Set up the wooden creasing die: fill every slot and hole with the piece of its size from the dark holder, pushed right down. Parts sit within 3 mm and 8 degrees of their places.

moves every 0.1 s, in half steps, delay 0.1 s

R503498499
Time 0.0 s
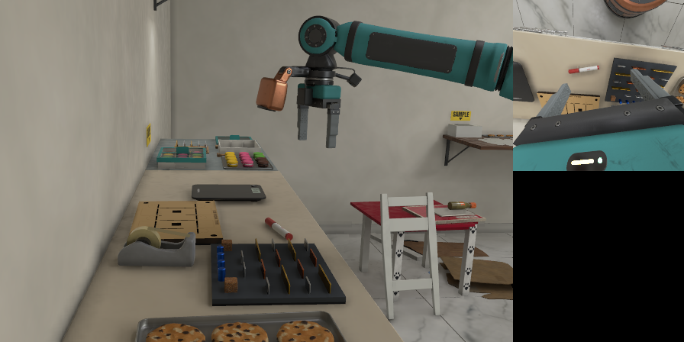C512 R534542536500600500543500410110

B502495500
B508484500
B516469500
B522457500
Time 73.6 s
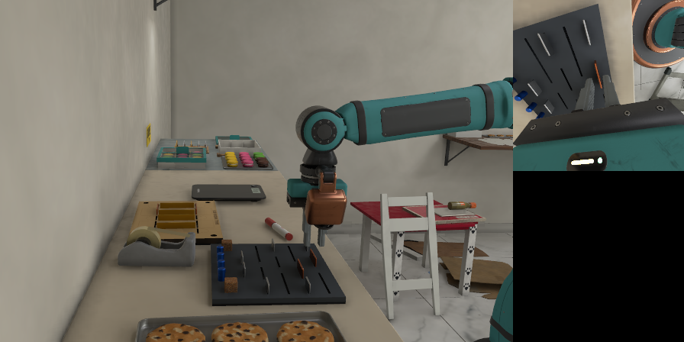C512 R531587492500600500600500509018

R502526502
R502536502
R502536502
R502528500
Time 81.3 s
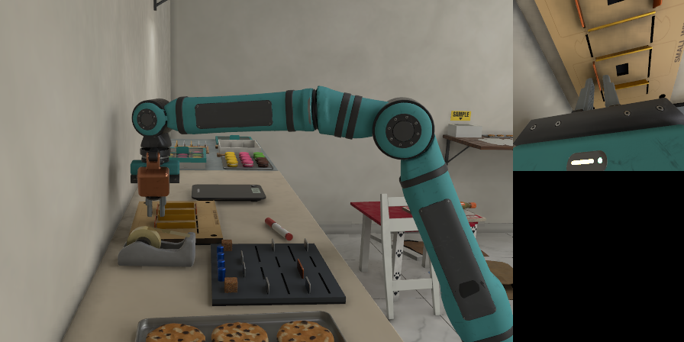C512 R443588542500600500599500514018

R609472414500502500500
R620486405
R622494404
R622496403500502500500
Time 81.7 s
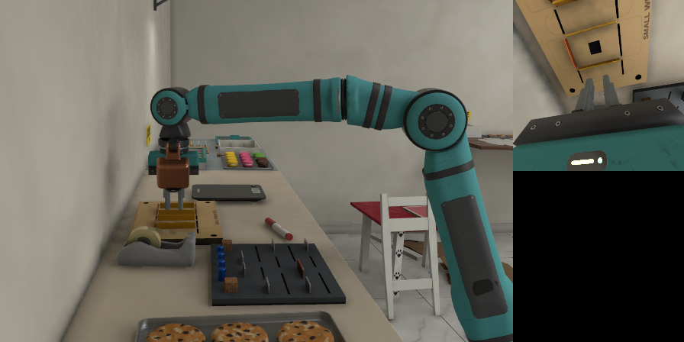C512 R457582531500600500599500513018

R623498403
R623498403
R623498402498502500500
R623496402
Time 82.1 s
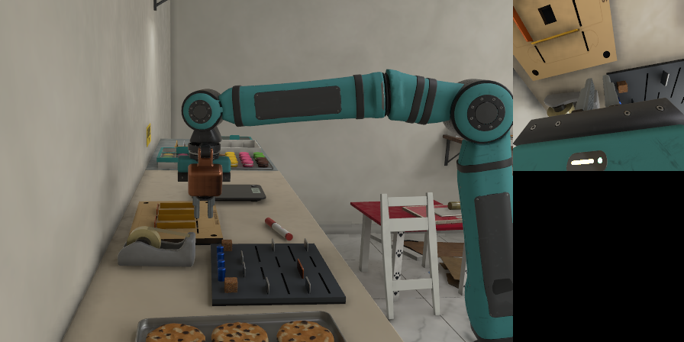C512 R475582516500600501599500512018

R625498402
R624498402500502500500
R624498401
R622498401500502500500
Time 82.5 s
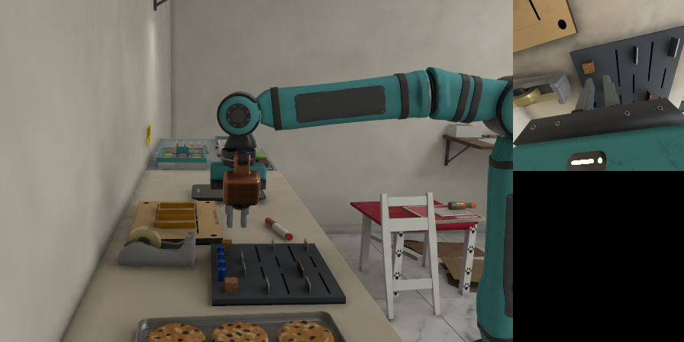C512 R494582501500600500599500511018

R621498405
R616502408498502500500
R603508420
R583516434
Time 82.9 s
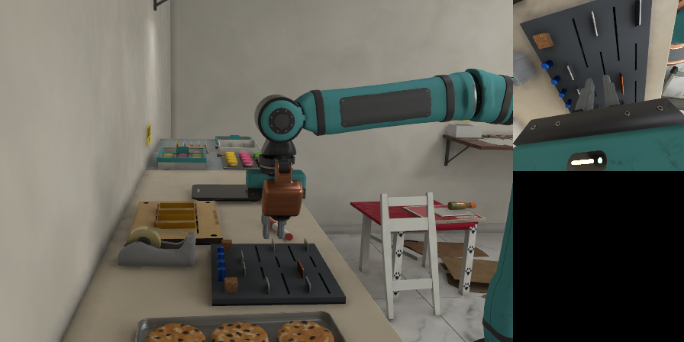C512 R512582486499600501599500510018

R555524457
R530526477
R513520491
hold
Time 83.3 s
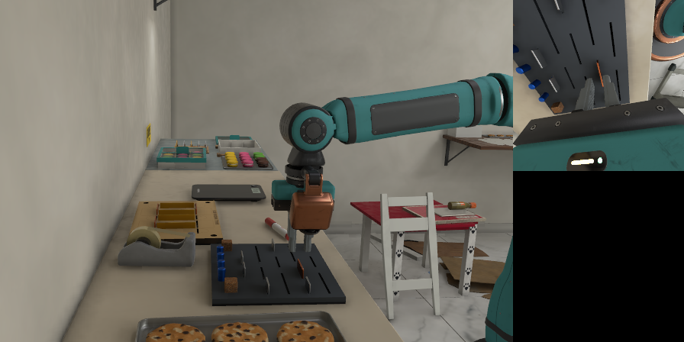C512 R523585478499600500600501510018

hold
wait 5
R502500502
hold
hold
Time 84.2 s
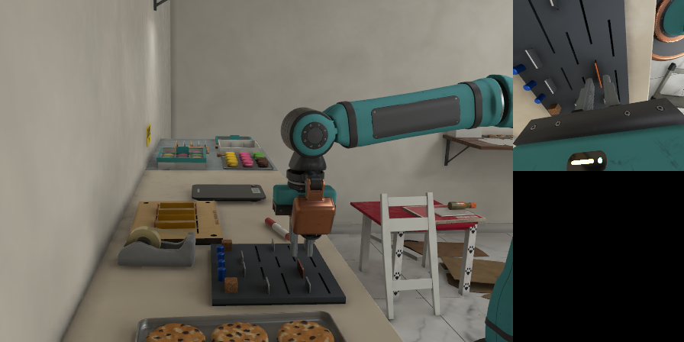C512 R523587477500600500600500510018

R502512500
R502524502500502500500
R502536502
R502536502
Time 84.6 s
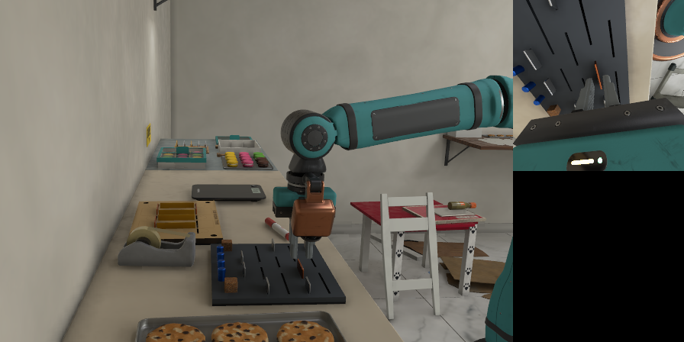C512 R523589477500600500600500510018

R502530500
R502520500
hold
hold
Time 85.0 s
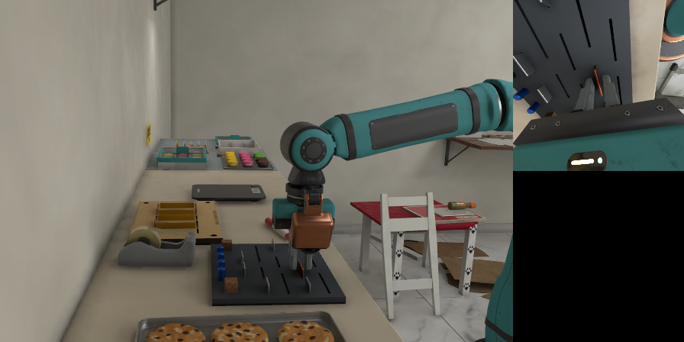C512 R523594478500600500600500509018

hold
R502498500500500500482
hold
hold
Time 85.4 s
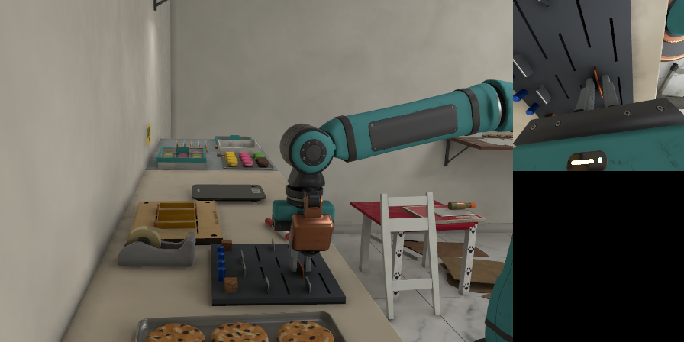C512 R523595478500600500600500509005

hold
R502496500
R502486500
R502472500
R497444506
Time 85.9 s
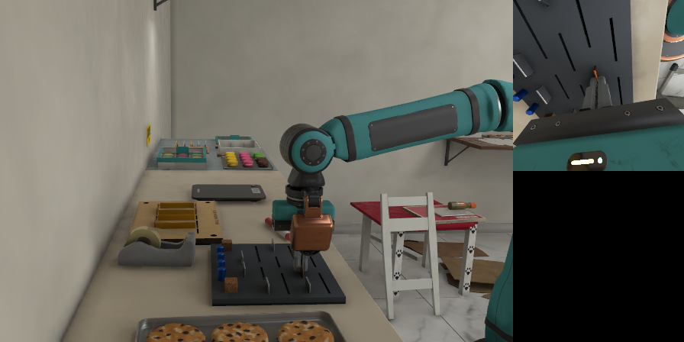C512 R523594478500600500600500509002

R491422515
R466422543500498500500
R441436573
R421460599
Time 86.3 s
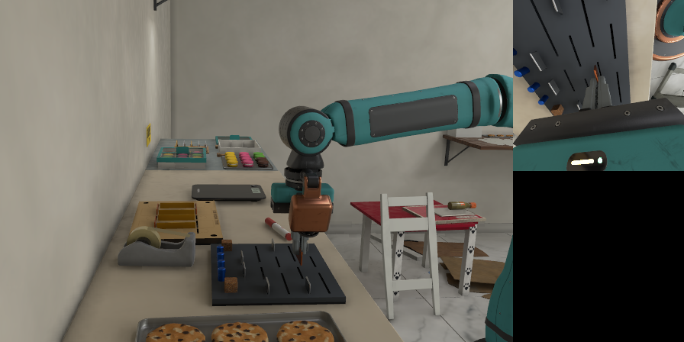C512 R522585479500600500600500509002

R409480612
R406490619502498500500
R404496621
R404498621
